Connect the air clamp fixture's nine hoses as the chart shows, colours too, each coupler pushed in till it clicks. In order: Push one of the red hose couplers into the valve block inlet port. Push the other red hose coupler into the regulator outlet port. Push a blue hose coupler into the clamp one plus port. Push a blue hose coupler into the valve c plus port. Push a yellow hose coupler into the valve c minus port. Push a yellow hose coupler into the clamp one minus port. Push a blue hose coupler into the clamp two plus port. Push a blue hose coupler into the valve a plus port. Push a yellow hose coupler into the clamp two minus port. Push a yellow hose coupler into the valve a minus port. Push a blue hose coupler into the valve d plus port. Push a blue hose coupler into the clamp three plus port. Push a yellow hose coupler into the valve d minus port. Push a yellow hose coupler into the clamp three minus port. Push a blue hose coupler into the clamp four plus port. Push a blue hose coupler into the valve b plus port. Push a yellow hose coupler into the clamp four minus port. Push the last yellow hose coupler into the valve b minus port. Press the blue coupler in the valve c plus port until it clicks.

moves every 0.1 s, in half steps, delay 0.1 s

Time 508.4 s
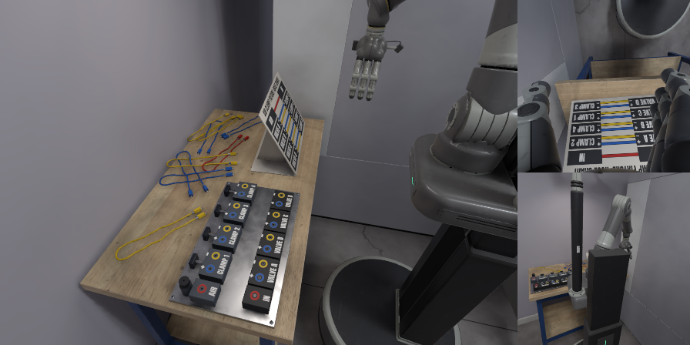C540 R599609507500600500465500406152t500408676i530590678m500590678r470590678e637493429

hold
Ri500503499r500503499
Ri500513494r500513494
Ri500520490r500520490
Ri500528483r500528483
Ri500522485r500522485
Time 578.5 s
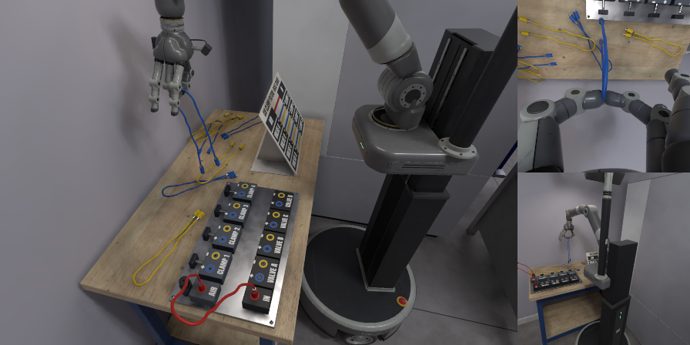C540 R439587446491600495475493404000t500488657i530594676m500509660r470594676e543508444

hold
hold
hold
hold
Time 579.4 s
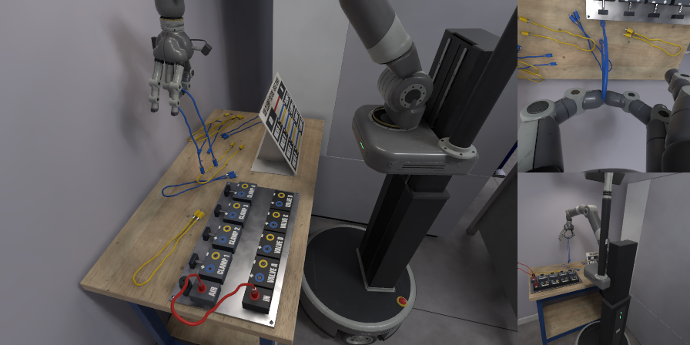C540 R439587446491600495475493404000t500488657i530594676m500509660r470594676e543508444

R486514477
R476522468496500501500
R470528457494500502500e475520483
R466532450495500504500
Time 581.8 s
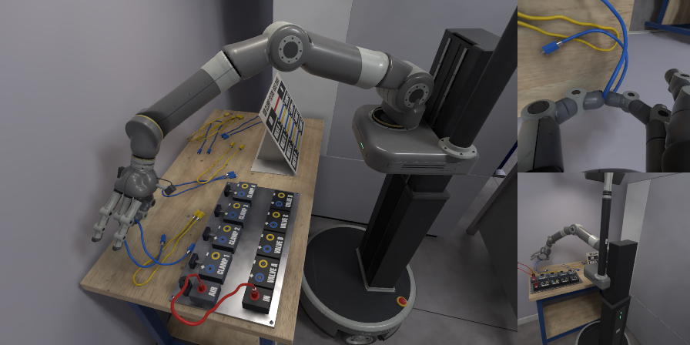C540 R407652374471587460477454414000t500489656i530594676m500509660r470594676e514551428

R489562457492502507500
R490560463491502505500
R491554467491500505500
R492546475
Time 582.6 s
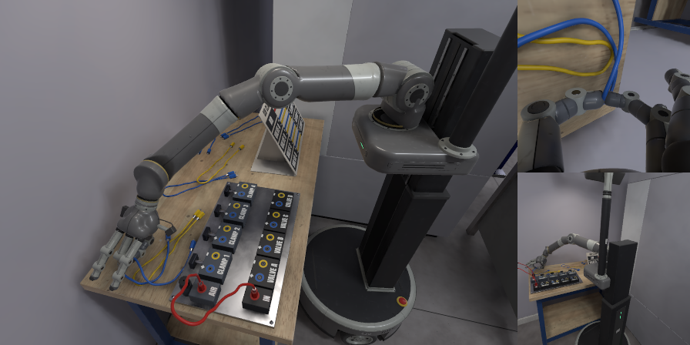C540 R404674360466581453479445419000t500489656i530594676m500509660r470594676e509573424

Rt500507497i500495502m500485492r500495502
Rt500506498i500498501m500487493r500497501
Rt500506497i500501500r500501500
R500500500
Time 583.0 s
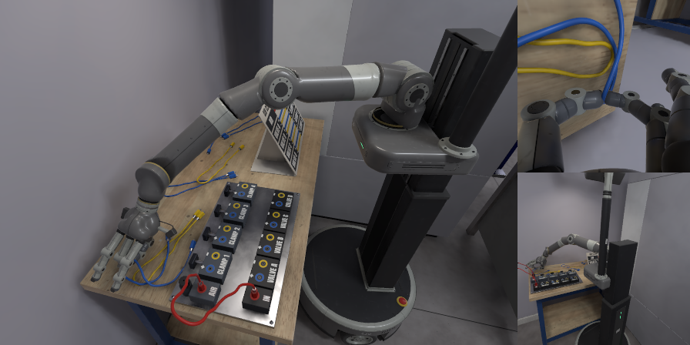C540 R403675359465581453479444420000t500488657i530592677m500509661r470592677e509573424

Ri500504499m500487492r500504498
Rt500502498i500513494m500494495r500513493
Rt500495500i500522487m500503498r500517491
Rt500493501i500521487m500508499r500523486
Rt500492502i500516489m500508500r500519487
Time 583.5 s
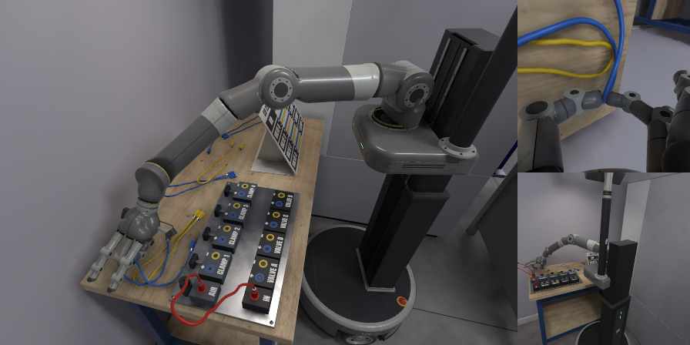C540 R403675359465581453479444420002t500486656i530608669m500511660r470607670e509573424

Ri500513490m500507500r500514489
Rt500497500r500508493
hold
Rt500501500m500499500
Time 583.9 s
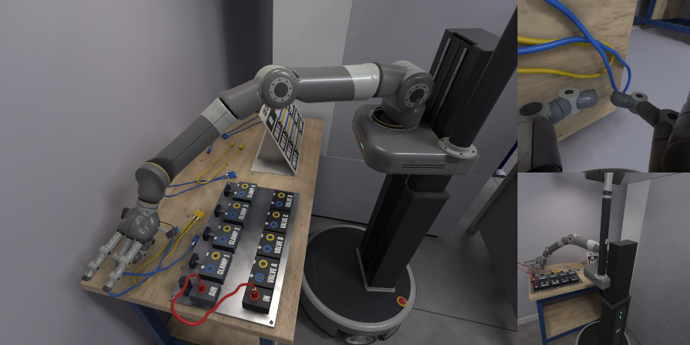C540 R403675359465581453479444420016t500480658i530624658m500520660r470624658e509573424

Rm500498500
hold
hold
R503492503
R508476510
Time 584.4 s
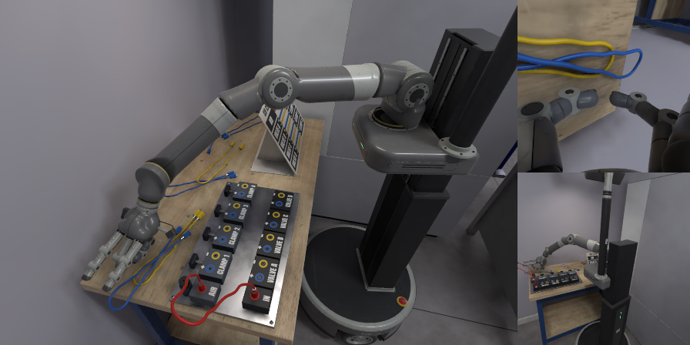C540 R403675359465581453479444420014t500481658i530625657m500518660r470625657e509573424

R510458518
R513448521e509440514
R513450519e510444511
R512462515e508458510
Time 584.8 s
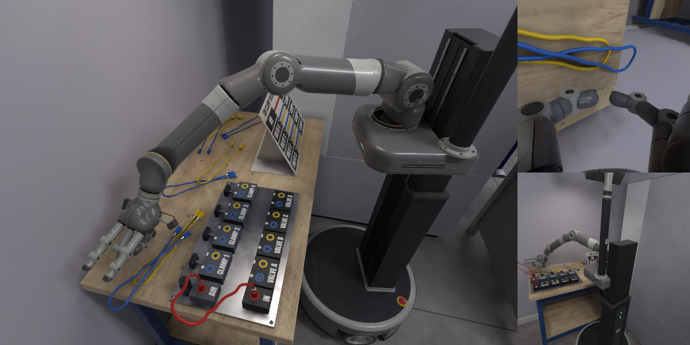C540 R405667363464581453479444420014t500481658i530625657m500518660r470625657e510563427

R508476510
R504490505
hold
R500500500
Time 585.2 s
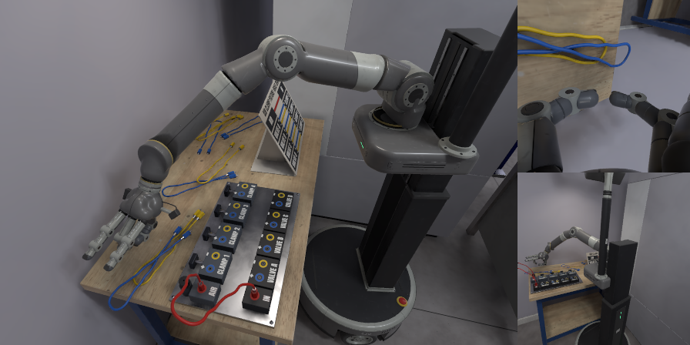C540 R407661365464581453479444420014t500481658i530625657m500518660r470625657e512556429

hold
R503500503499504496500
R509500507498510488500
R515500514498518482500
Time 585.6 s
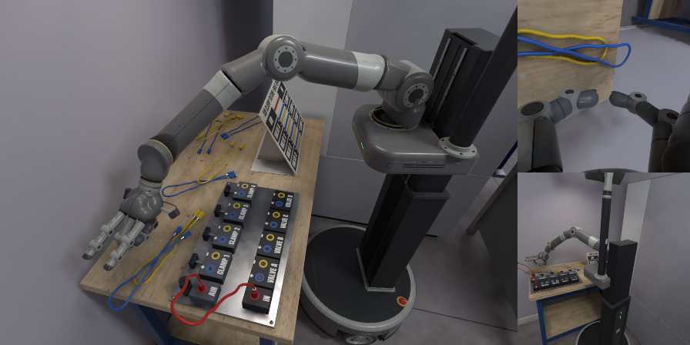C540 R408662365466581453476444421014t500481658i530625657m500518660r470625657e512556429

R520502521497528473500
R526504525500534468500
R524504528502536468500
R521504529502538468500
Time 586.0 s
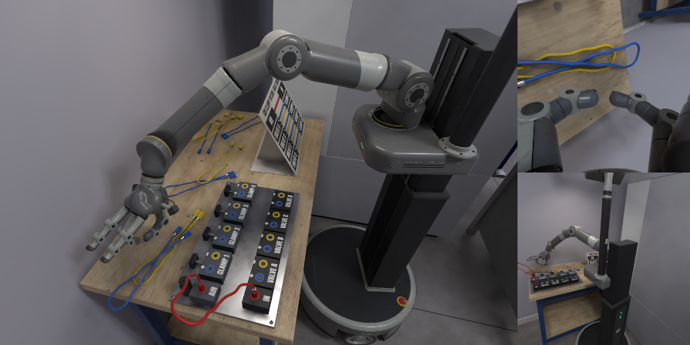C540 R413662370473587459448451430014t500481658i530625657m500518660r470625657e513554425

R516504533504540469500
R514504533505540471500t500499500
R511504532505540473500
R510506535508542474500
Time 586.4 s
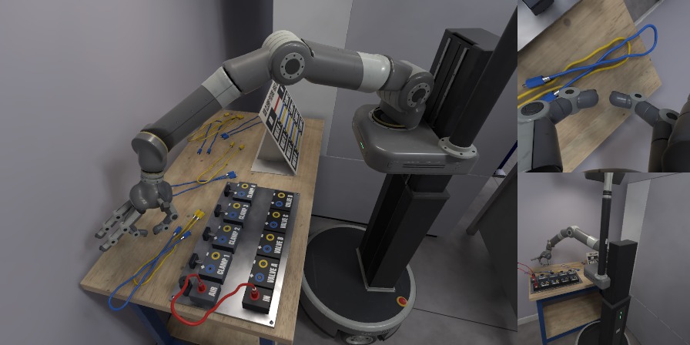C540 R416663378482593468420467450014t500481658i530625657m500518660r470625657e514554420

R509504533511542477500
R512504530512542479500
R517504526512544481500
R520504523513544483500
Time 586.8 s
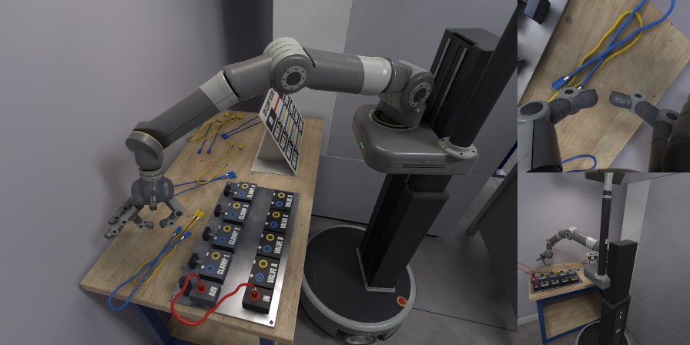C540 R419664385490597479403486479014t500480658i530625657m500518660r470625657e515557415

R526502514514544485500
R529502509514546487500
R532502508518546490500
R534504507518546492500
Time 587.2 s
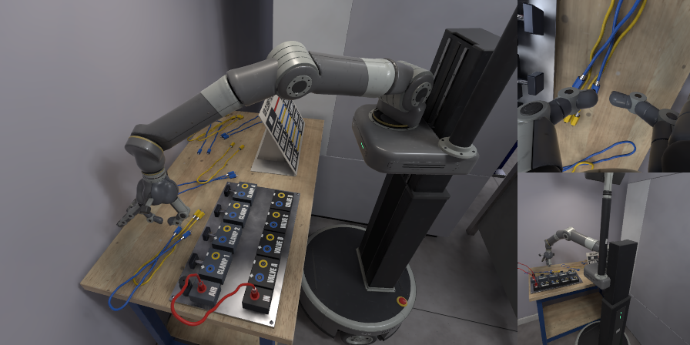C540 R425665389496600492401497514014t500480658i530625657m500518660r470625657e517557408

R533502503516546492500
R534502505517544494500
R532506506518542496500
R528510503516538499500
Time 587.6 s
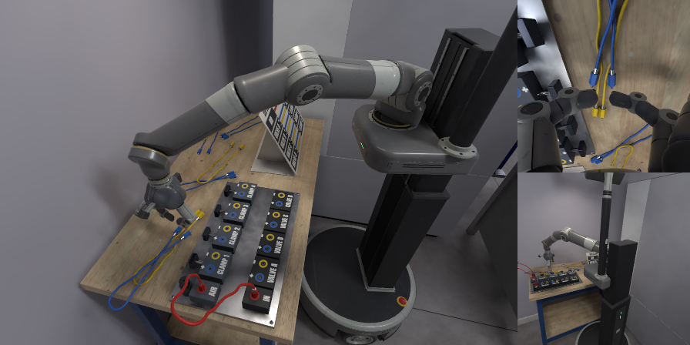C540 R432666390500600506412498547014t500480658i530625657m500518660r470625657e522557399

R520520502513530500500e512522468
R513524502508518499500e507526477
R507522502504508499500
R503516501
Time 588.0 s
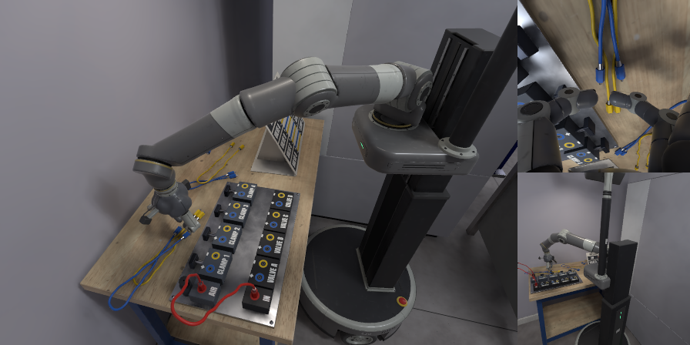C540 R436670391503599514423493563014t500480658i530625657m500518660r470625657e524561392

hold
R500502500
hold
hold
R488510485500498500500t500501500m500499500
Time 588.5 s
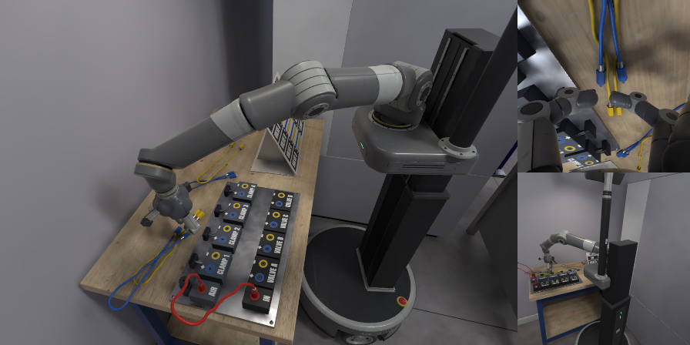C540 R437672391503599514423493564014t500480658i530625657m500518660r470625657e524562392

R477522470500494500500t500505498i500498502m500493497r500497503
R474530467500494500500t500502499i500499500m500497499r500499501
R478530472501496502500t500506497i500497503m500491496r500496504
R486530484t500501500i500501499m500499500r500501500
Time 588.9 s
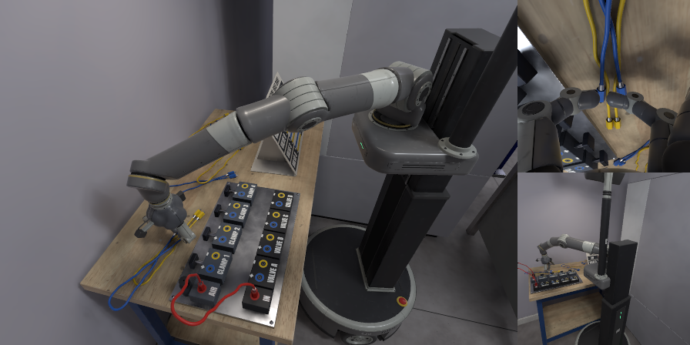C540 R432676385503599514421493561008t500483657i530622659m500514658r470623658e521571394

R496528493t500499501i500504496m500503502r500502499
R499520498i500503497
R500512500
hold
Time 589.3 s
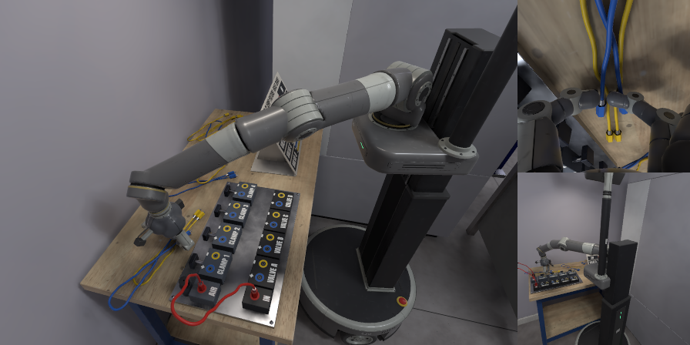C540 R431682383502599514421493561009t500483657i530624657m500515659r470624658e520578395

hold
R500500500500498500500
R500500500
hold
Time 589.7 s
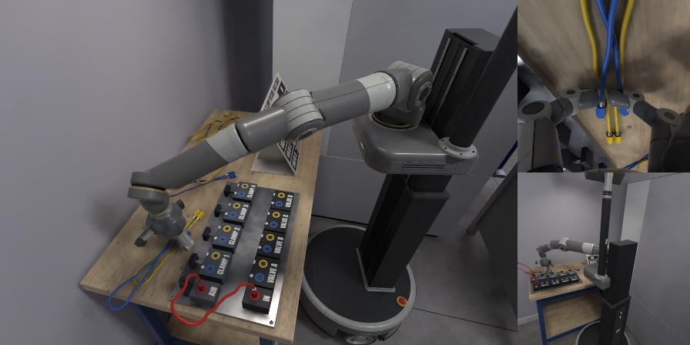C540 R431682383502599514420493560010t500482658i530624657m500515660r470625657e520579395

Rm500500501
Rt500506500m500496500
hold
Rm500495500
Rt500504500m500495500
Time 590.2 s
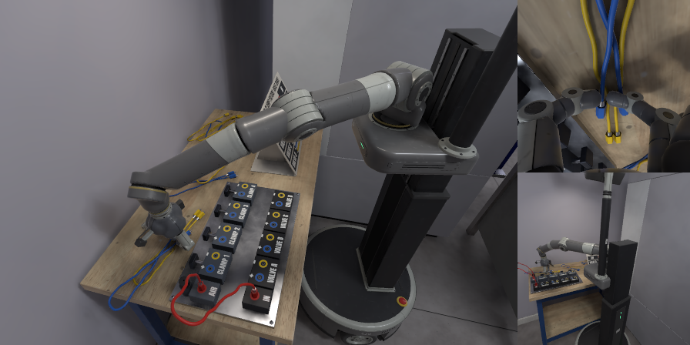C540 R431682383502599514420493560004t500486658i530624657m500513660r470625657e520579395

Rt500503500m500495500
Rt500504500m500495500
Rt500505499m500499499
Rt500502498m500495497
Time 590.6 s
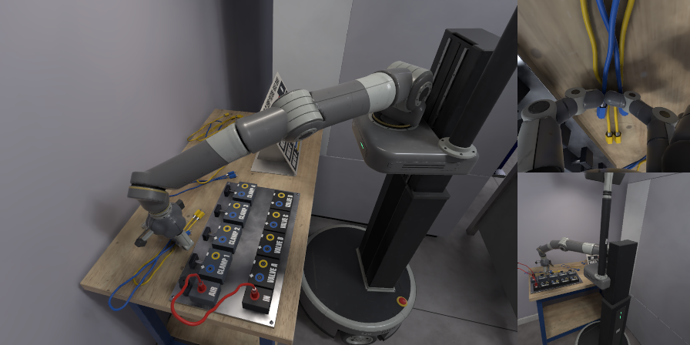C540 R431682383502599514420493560000t500488658i530624657m500511661r470625657e520579395

Rt500509494i500495504m500484490r500495504
Rt500514490i500493506m500474483r500493506
Rt500517488i500492506m500471479r500493506
Ri500492506r500492506
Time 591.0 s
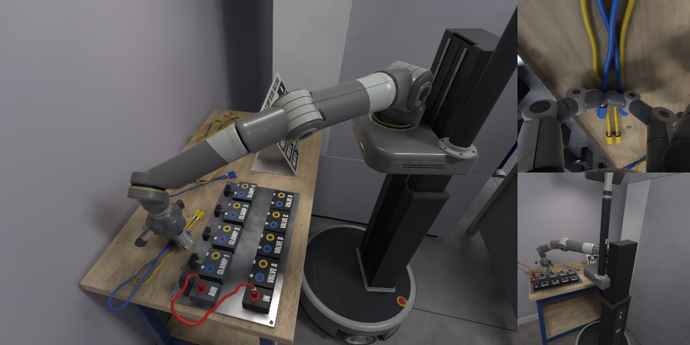C540 R431682383502599514420493560000t500489659i530621660m500510661r470621660e520579395

Ri500492506r500492506
Ri500492505r500492506
R500498500i500492505r500492505
R500492500i500492505r500492505
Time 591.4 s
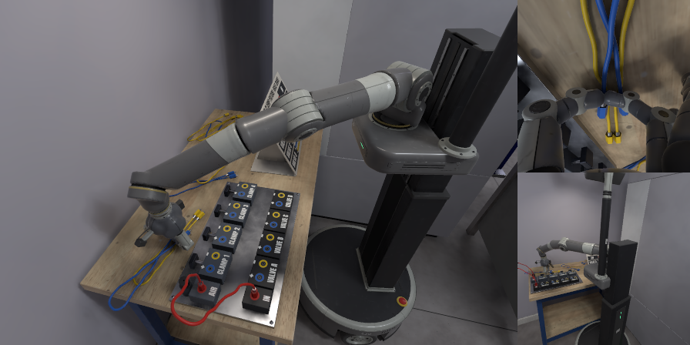C540 R431682383502599514420493560000t500489659i530611667m500509661r470612667e520579395

R500486500i500492505r500493504
R501478502t500518487i500492505r500493504
R501470502i500492504r500494503
R500464500r500495502
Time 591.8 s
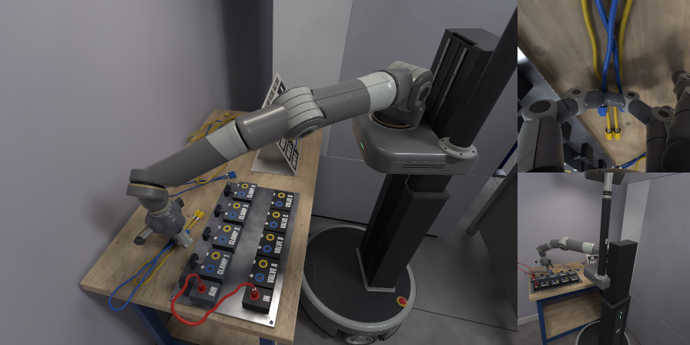C540 R431679384502599514420493560000t500489659i530601673m500509661r470603673e520577395

R500464500r500496502
R500470500i500498501r500496501
R502480499r500497501
hold
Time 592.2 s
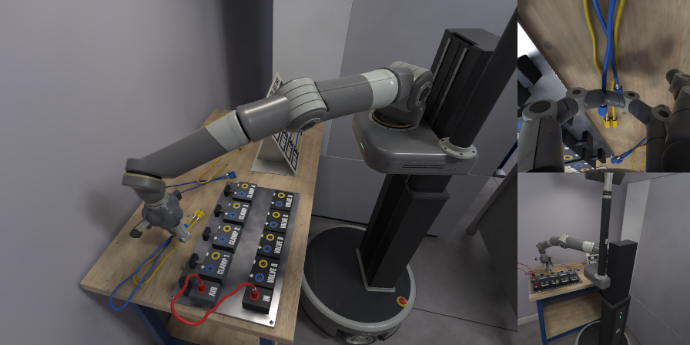C540 R431672383501599514420493560000t500489659i530596676m500509661r470597675e521571394

Ri500499500
hold
R499498503
hold
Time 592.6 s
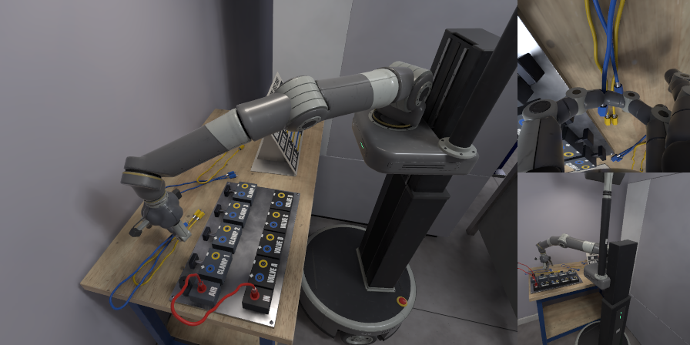C540 R431671383502599514420493560000t500489659i530594676m500509661r470595676e521571394

hold
hold
R500498500
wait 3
R508494493502504512500
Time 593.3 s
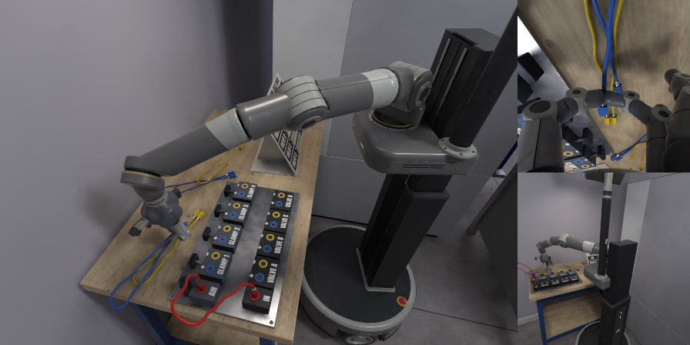C540 R431671384502599514420493560000t500489659i530594676m500509661r470595676e521571394

R518488483506508523500
R528480476507508532500
R531480474507508538500
R533476472504510543500
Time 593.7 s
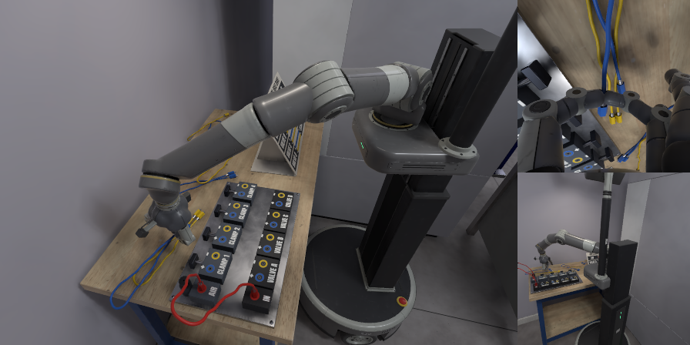C540 R434668380484597518426477563000t500489659i530594676m500510661r470595676e531560384

R538474468500508549500
R541472465494504551500e619460427
R541472467488502551500e611470441
R536472471484500546500
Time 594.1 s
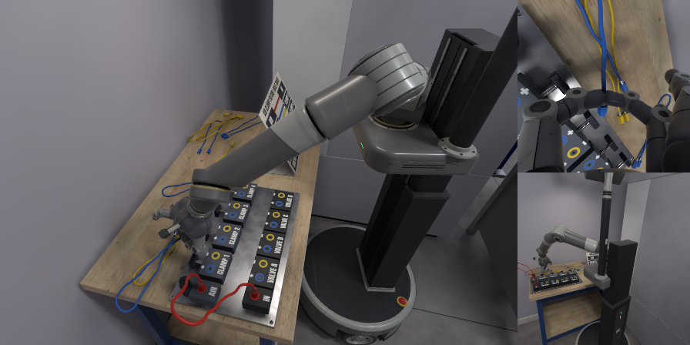C540 R442662372452586516442455568000t500489659i530594676m500510661r470595676e553548369

R534476476480496539500
R531480479478492533500
R530480481474490528500m500471479e480432553
R528480478471488525500e466440560
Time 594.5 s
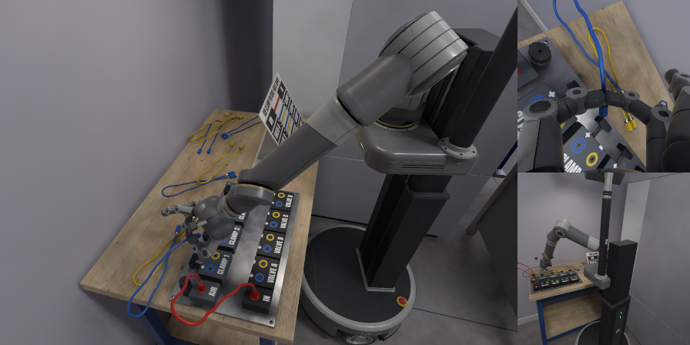C540 R449657367429571501453452574000t500489658i530594676m500510661r470595676e565537368

R529478473467482522500e452450569
R531478472462478519500m500471478e440460578
R529476473457474515500e433472580
R527476474455472509500
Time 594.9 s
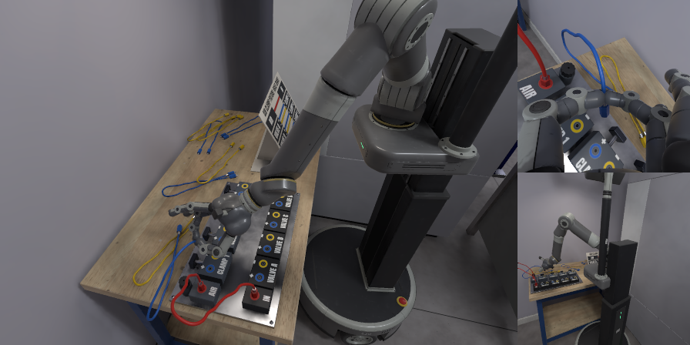C540 R455652361421556475450464579000t500489658i530594676m500510662r470595676e556526382

R526480472455470505500
R523484475458468500500
R516496480465472497500
R505510484475480496500e444530547
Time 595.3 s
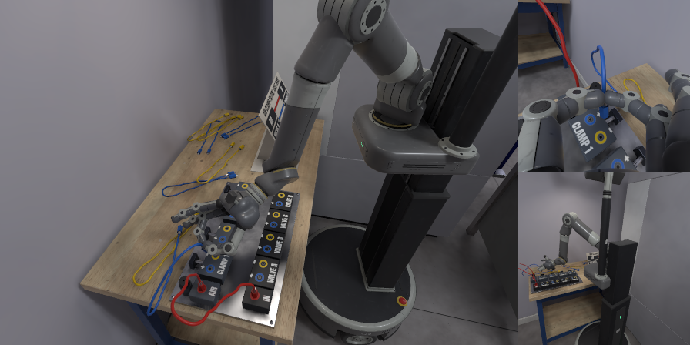C540 R461647354428541444435487574000t500489658i530594676m500510662r470595676e542524397

R497524484485486499500
R489532487
R490530491497498499500
R494518494
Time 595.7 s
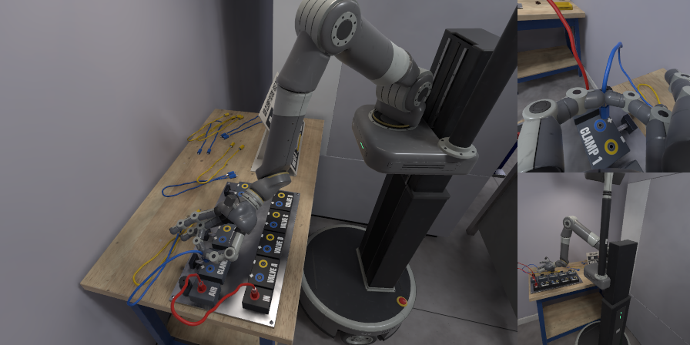C540 R461651351433536435429494570000t500489658i530594676m500510662r470595676e533531403

R497508499
hold
hold
hold
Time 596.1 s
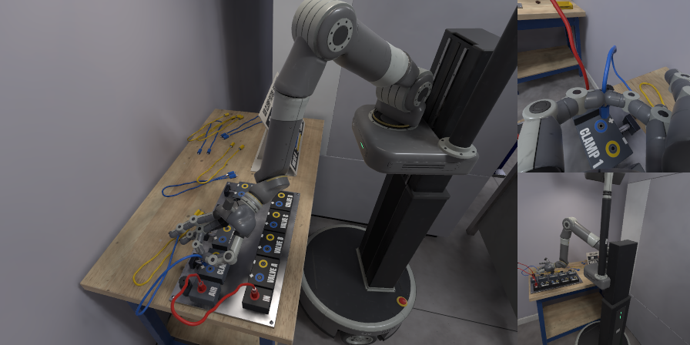C540 R460654350433536435429495570000t500489658i530594676m500510662r470595676e531534402

hold
hold
hold
R503508501
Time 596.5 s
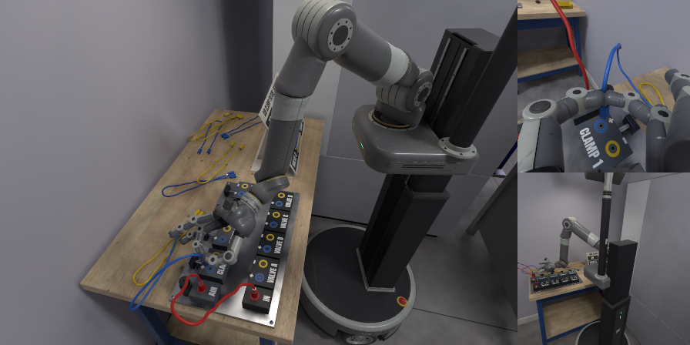C540 R460654350433536435429495570000t500489658i530594676m500510662r470595676e531534402

R506514500
R506518500
R506518500
R504516501
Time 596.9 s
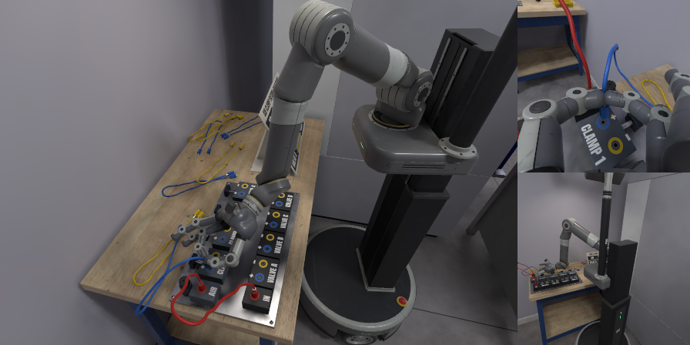C540 R461657350433536435429495570000t500489658i530594676m500510662r470595676e530536402

R503512501
R500508500
R500506500
R500506500
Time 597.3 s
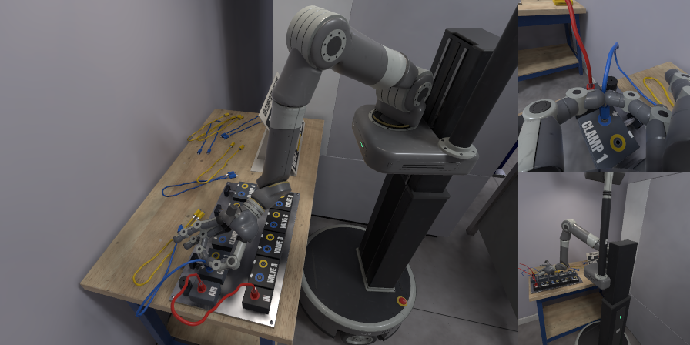C540 R461660350433536435429495570000t500489658i530594676m500510662r470595676e529538402

R501506502
R501506508e499506496
R502506512
R505506515
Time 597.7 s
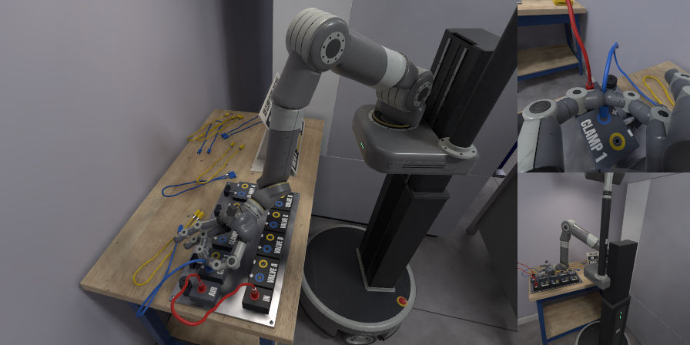C540 R461660351433536435429495570000t500489658i530594676m500510662r470595676e528539401

R503510516
R502514512
R502518506
R501520502
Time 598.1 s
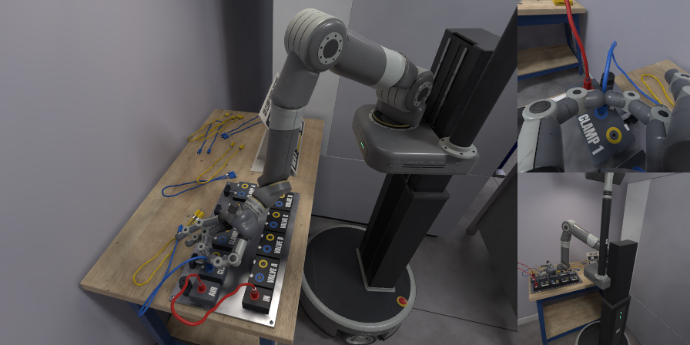C540 R462661353433535434429495570000t500490658i530594676m500510662r470595676e528540402

R501524502
hold
hold
hold
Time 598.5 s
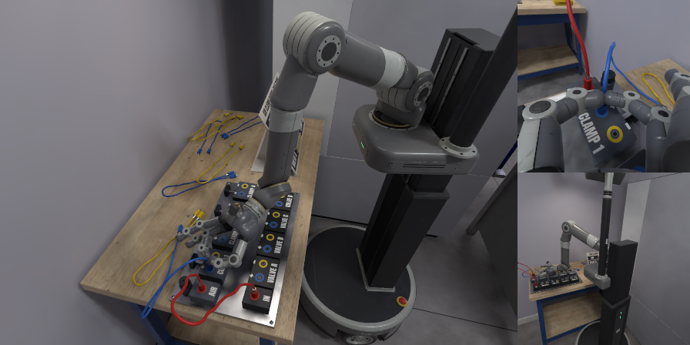C540 R462662353433535434429495570000t500490658i530594676m500510662r470595676e527541402

hold
hold
Rt500516489i500501500m500472479r500501500
Rt500508493i500511495m500483487r500510495
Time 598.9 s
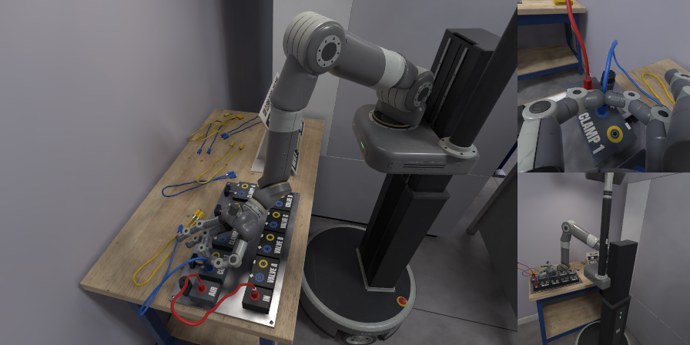C540 R462662353433535434429495570000t500490658i530594676m500510662r470595676e527541402

Rt500495498i500517491m500500495r500517491
Rt500488501i500522486m500511498r500525483
Rt500487502i500519486m500512499r500519487
Rt500486503i500514489m500511501r500513490
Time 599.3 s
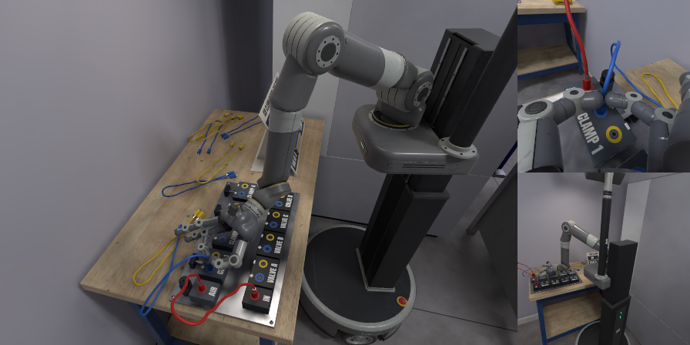C540 R461662353433535435429495570006t500486655i530614666m500515659r470615664e527541402

Rt500487503m500504501r500506495
Rt500488504i500504497
R503510497t500493503r500502498
Rt500501500
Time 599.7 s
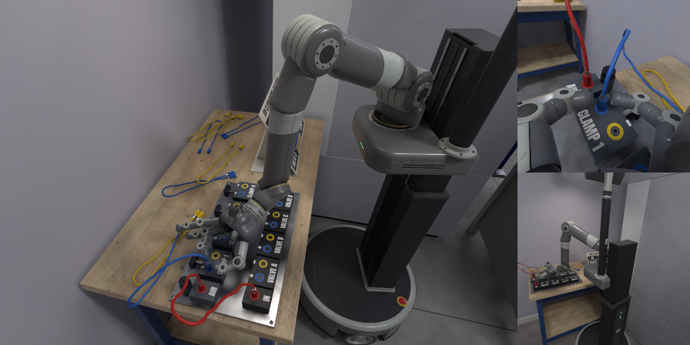C540 R462664353433536435429495570025t500473658i530625657m500522660r470622659e526542402

Rt500504499
hold
Rt500503500
hold
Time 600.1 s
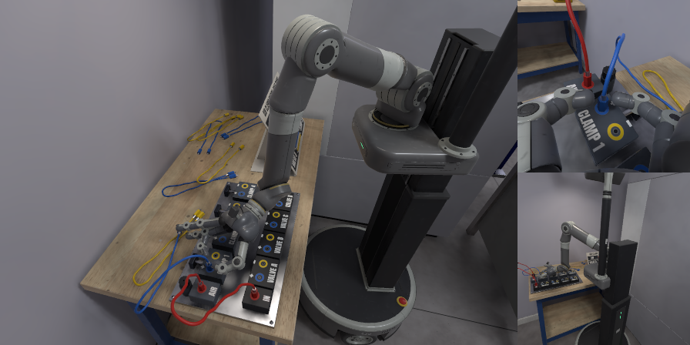C540 R462664353433536435429495570022t500476658i530625657m500522660r470622659e526542402

hold
hold
hold
R504496505
